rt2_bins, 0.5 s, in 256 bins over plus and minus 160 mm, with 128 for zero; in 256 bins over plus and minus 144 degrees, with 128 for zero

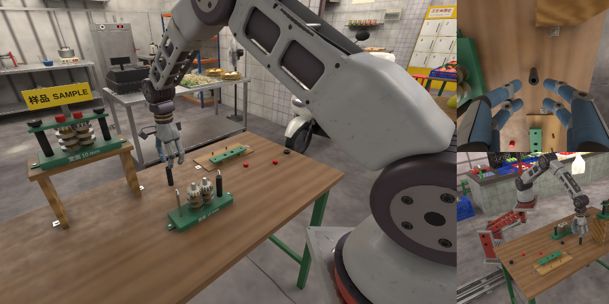R 743 -455 103, -1 0 -100, 67 -74 -1, 34, tips 18 -25 146, 18 25 146, -18 24 146, -18 -25 146. Base. Camera 501 223 516, 5 -87 -49, -100 -5 -2

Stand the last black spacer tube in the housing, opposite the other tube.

0 129 127 118 128 128 128 186 128 128 128 128 128 128 128 128 128 128 128 128 128 128 128
